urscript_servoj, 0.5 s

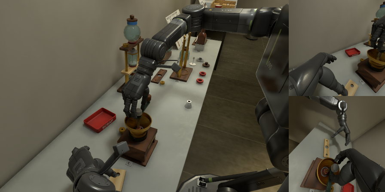R joints 86 23 -98 94 81 -44 5, 458 50 211, 0 -1 -100, 35 94 0, 41, tips 15 19 124, 23 75 125, 6 75 125, -10 41 66, -21 39 59. L joints 25 39 -13 83 84 -62 -14, 518 254 162, -5 -56 -83, -92 34 -17, 96, tips 15 12 123, 21 -106 124, 4 -106 125, -13 -107 122, -28 -104 102. Torso joints 329. Base. Camera 311 547 650, 20 -79 -58, -97 -26 2
servoj([1.5019, 0.3956, -1.7119, 1.6457, 1.4208, -0.7616, 0.0791]) # right
rq_move(147) # right
set_thumb([0.015, 0.019, 0.124]) # right
set_index([0.023, 0.075, 0.125]) # right
set_middle([0.006, 0.075, 0.125]) # right
set_ring([-0.010, 0.041, 0.066]) # right
set_little([-0.021, 0.039, 0.059]) # right
servoj([0.4287, 0.6740, -0.2188, 1.4497, 1.4647, -1.0856, -0.2381]) # left
rq_move(0) # left
set_thumb([0.015, 0.012, 0.123]) # left
set_index([0.021, -0.106, 0.124]) # left
set_middle([0.004, -0.106, 0.125]) # left
set_ring([-0.013, -0.107, 0.122]) # left
set_little([-0.028, -0.104, 0.102]) # left
set_torso([0.329])
set_base([0.000, 0.000, 0.0000])

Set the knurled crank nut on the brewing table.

servoj([1.4914, 0.3075, -1.7208, 1.8119, 0.8088, -1.1799, 1.2913]) # right
rq_move(146) # right
set_index([0.024, 0.075, 0.125]) # right
servoj([0.4298, 0.6748, -0.2189, 1.4518, 1.4641, -1.0864, -0.2356]) # left
set_torso([0.328])
set_base([0.000, 0.000, -0.0001])
